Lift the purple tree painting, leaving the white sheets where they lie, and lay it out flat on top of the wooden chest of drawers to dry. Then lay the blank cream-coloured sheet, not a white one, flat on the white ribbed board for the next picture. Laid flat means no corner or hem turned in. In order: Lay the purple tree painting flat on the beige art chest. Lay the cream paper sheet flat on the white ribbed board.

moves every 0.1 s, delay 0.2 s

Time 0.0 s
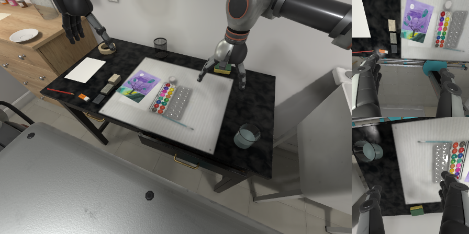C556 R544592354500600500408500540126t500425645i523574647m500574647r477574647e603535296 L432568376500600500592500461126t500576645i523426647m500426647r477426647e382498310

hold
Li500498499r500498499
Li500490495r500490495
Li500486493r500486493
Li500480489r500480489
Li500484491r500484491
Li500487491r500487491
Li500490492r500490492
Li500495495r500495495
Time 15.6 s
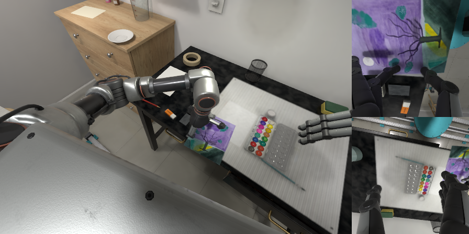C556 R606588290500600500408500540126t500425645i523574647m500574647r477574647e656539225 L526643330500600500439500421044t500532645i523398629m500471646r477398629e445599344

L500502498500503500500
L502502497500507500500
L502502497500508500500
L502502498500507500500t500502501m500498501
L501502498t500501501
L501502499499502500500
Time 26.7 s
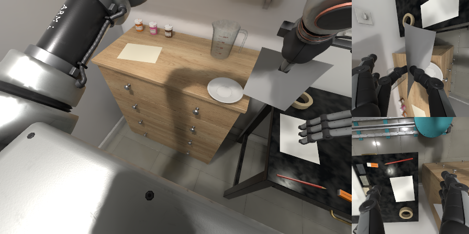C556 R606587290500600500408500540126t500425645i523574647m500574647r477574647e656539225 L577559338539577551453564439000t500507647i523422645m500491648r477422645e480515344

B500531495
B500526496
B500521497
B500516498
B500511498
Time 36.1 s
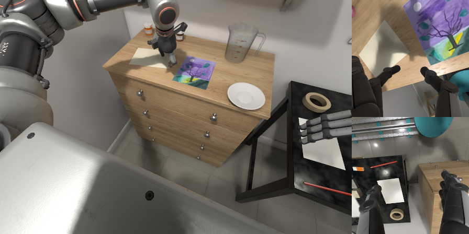C556 R606587290500600500408500540126t500425645i523574647m500574647r477574647e656539225 L492597393496594533558529424044t500532645i523398630m500470647r477398630e414543352

L487501516495484497500
L487501516495483496500
L488501515496483496500
L487502515496483497500
L487502515495483497500
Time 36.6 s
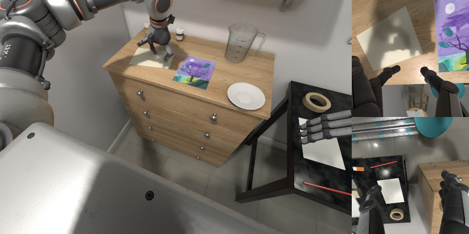C556 R606587290500600500408500540126t500425645i523574647m500574647r477574647e656539225 L484598402494597522581518444044t500532645i523398630m500470647r477398630e413545352

L487501515495483497500
L487501515495484497500
L487501516496484496500
L487501515496483496500
L486502515495483497500
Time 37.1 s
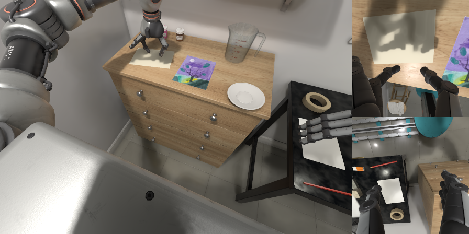C556 R606587290500600500408500540126t500425645i523574647m500574647r477574647e656539225 L477599410494599511596508472044t500532645i523398630m500470647r477398630e415546353

L487502515495484497500
L489501513496486497500
L492501509498490498500
L495501505499494499500
L498500502
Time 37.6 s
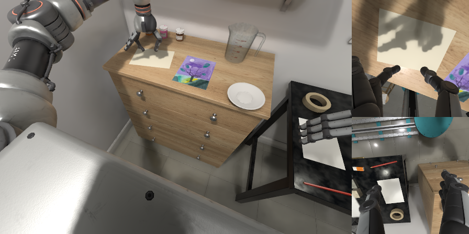C556 R606587290500600500408500540126t500425645i523574647m500574647r477574647e656539225 L470599417499600501600501502044t500532645i523398630m500470647r477398630e417548354

hold
hold
L499509499500499500500
L499519497
L498526496500499501500
L498528496
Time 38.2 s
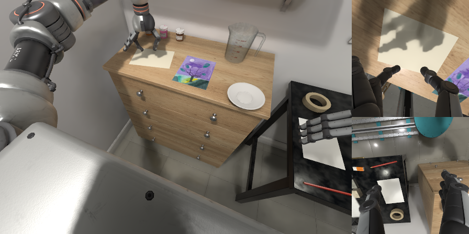C556 R606587290500600500408500540126t500425645i523574647m500574647r477574647e656539225 L469601419500600500600500508044t500532645i523398630m500470647r477398630e417549354

L499524497
L500516498
L500508499
hold
hold
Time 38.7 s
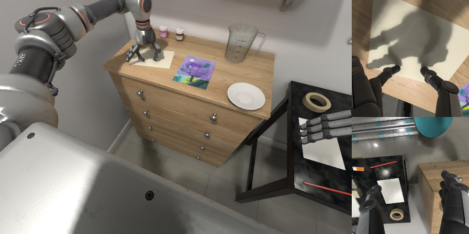C556 R606587290500600500408500540126t500425645i523574647m500574647r477574647e656539225 L469614417499600500600501508044t500532645i523398630m500470647r477398630e416554353

hold
hold
L500502500
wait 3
L499502500500502500500
L499502500500506500500
L498503499500510500500
L497502499500514500500
L497502499500517500500
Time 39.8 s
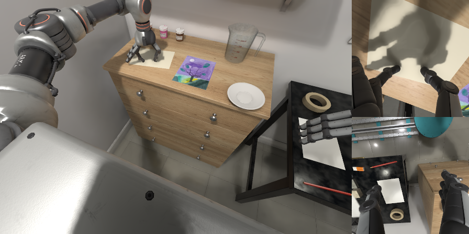C556 R606587290500600500408500540126t500425645i523574647m500574647r477574647e656539226 L468614417500600500600500504044t500532645i523398630m500470646r477398630e415554353

L497502499499519500500
L497503498499519500500
L497503498500518500500
L497503498500518501500m500499501
L496503499500519501500
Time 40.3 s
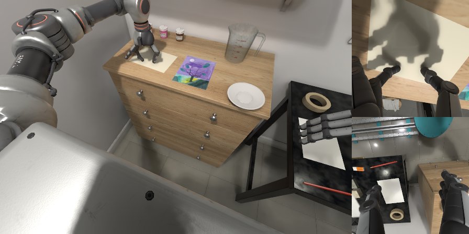C556 R606587290500600500408500540126t500425645i523574647m500574647r477574647e656539226 L467614416500600500597500474044t500532645i523398630m500471646r477398630e413554353

L496503499500519500500m500498501
L496503499500519500500
L497503498500519500500
L497503498499518500500
L497503499499518500500
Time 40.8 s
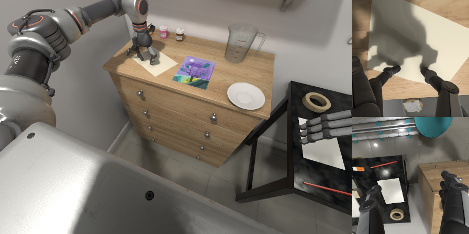C556 R606587290500600500408500540126t500425645i523574647m500574647r477574647e656539226 L465614415500600501582500443044t500532645i523398630m500471647r477398630e411554352

L497503499500519500500
L497503499500519500500
L496503499500519500500m500497500
L496503499499519500500t500499500
L497503498499518500500
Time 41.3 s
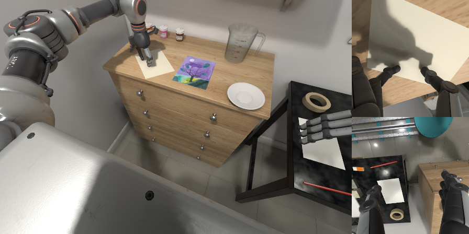C556 R606587290500600500408500540126t500425645i523574647m500574647r477574647e656539226 L464614414500600500558500419044t500532645i523398630m500471647r477398630e410554351

L497503498500518500500
L497503498500519500500m500498501
L496503498500519501500
L496503498500518501500t500501500m500499501
L495503497500518500500
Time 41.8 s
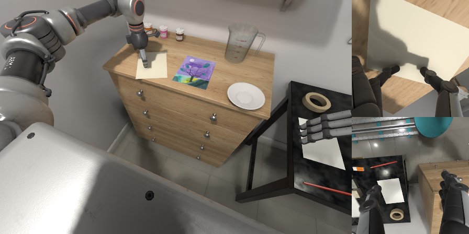C556 R606587290500600500408500540126t500425645i523574647m500574647r477574647e656539226 L462614413500600500527500404044t500531645i523398630m500469646r477398630e408555351

L492503496499517500500t500502501
L490503494499516500500m500500501
L490504493499516500500t500502501
L490504494500514500500t500503500m500501500
L492504495500511500500m500501500
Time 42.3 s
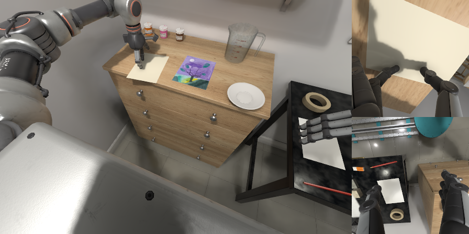C556 R606587290500600500408500540126t500425645i523574647m500574647r477574647e656539226 L459614411500600500496500400044t500530645i523398630m500468647r477398630e404554349

L494504497499507501500
L497503498t500503501m500501500
hold
L499503500m500501501
hold
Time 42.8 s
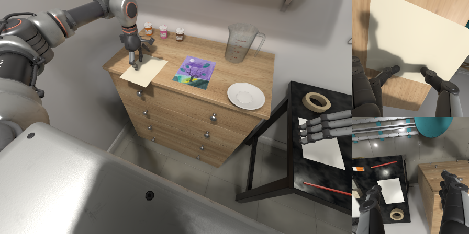C556 R606587290500600500408500540126t500425645i523574647m500574647r477574647e656539226 L456614409500600500479500402044t500532645i523398630m500469646r477398630e401554347

L499498498500501500500
L498488495501501499500
L497483489505502498500t500500499
L495488479510504497500t500499499m500500499
L495493473513506495500
L494496471514507494500t500499500
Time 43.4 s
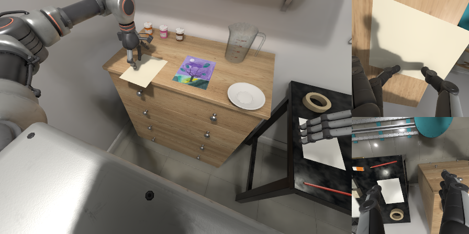C556 R606587290500600500408500540126t500425645i523574647m500574647r477574647e656539225 L455610406501600504477504403045t500533645i523398630m500470647r477398630e397553344

L494498471514507494500
L495499471514507495500
L495498470514507495500
L495498470514507494500
L495501472514507494500
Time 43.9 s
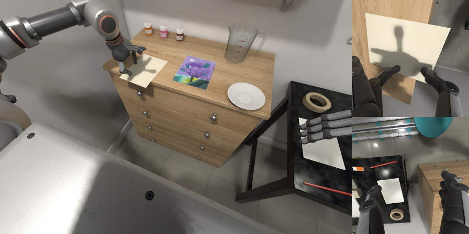C556 R606587290500600500408500540126t500425645i523574647m500574647r477574647e656539225 L453608392512595529467532411044t500532645i523398630m500470646r477398630e376552328

L495506475514506494500
L497517482513504494500
L500529493511502495500
L504528505507501496500
L508516516503501498500
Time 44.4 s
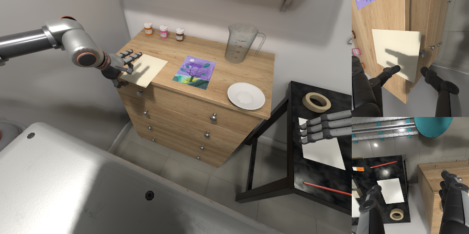C556 R606587290500600500408500540126t500425645i523574647m500574647r477574647e656539226 L451610378526582552463558427044t500532645i523398629m500470646r477398629e363551310

L510505521
L511501520500500500500
L508500514
L503500506
hold
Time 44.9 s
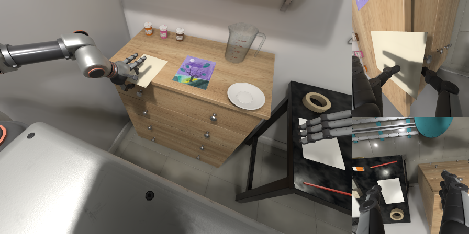C556 R606587290500600500408500540126t500425645i523574647m500574647r477574647e656539225 L455618386530577556464564432044t500532645i523398629m500470646r477398629e366553315

hold
hold
hold
L499499499t500495500m500505500
L499498497
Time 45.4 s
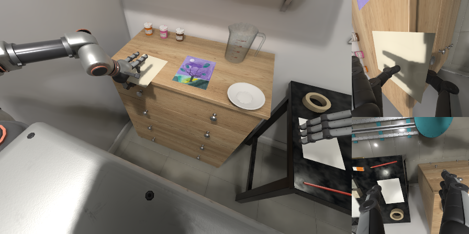C556 R606587290500600500408500540126t500425645i523574647m500574647r477574647e656539225 L456618387530577557464564432044t500532645i523398629m500470646r477398629e367554316

L499497497t500495500
L499497497t500495500m500505500
L499497497t500495500m500505500
L499497498t500495500
L498497498t500495500m500505500
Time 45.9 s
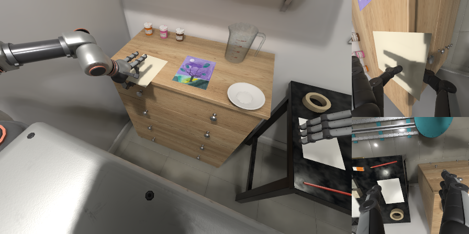C556 R606587290500600500408500540126t500425645i523574647m500574647r477574647e656539225 L455617386529577557464564432033t500526645i523398629m500476646r477398629e366553315

L498497497t500495500m500505500
L499497497t500495500
L499497497t500495500m500505500
L499497497t500495500m500505500
L498497497t500495500
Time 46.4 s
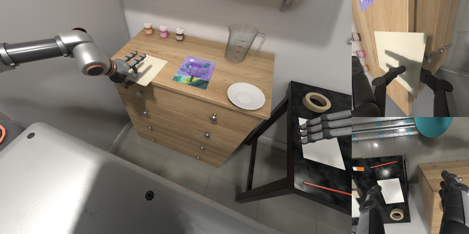C556 R606587290500600500408500540126t500425645i523574647m500574647r477574647e656539225 L454615384530577557464564432019t500520645i523398629m500483646r477398629e365553314

L498497497t500495500m500505500
L499497498t500495500m500505500
Lt500495500m500505500
L500500499t500495500m500505500
Lt500495500m500505500
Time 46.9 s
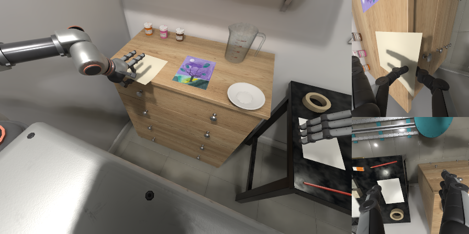C556 R606587290500600500408500540126t500425645i523574647m500574647r477574647e656539225 L454613383530577557464564432006t500513645i523398629m500489647r477398629e364552312

L500498500t500495500m500505500
L500487502t500495500m500505500
L502475504t500495500m500506500
L505464504t500494499m500507499
L509456503t500496498m500506497
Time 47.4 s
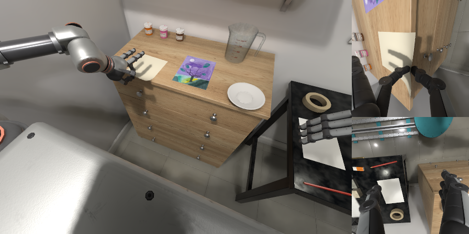C556 R606587290500600500408500540126t500425645i523574647m500574647r477574647e656539225 L454610383530577557464564432000t500509646i523398629m500493648r477398629e364552312

L514452501t500492497i500501501m500512495r500501501
L518451500t500488495i500504504m500517492r500504504
Re500501500 L520451498t500487494i500508506m500519491r500508506e514491520
L522451497i500507506r500507506e516488522
L522451497i500506505r500506505
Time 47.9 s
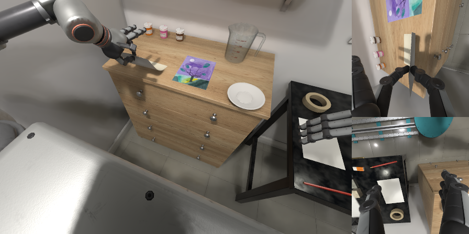C556 R606587290500600500408500540126t500425645i523574647m500574647r477574647e656539225 L460585384530577556464564432000t500508646i523400631m500493648r477400631e367550317

L520455498501499500500i500507505r500507505
L516464499
L512475499t500488495
L506487499i500505503r500505503
Li500505503r500505503
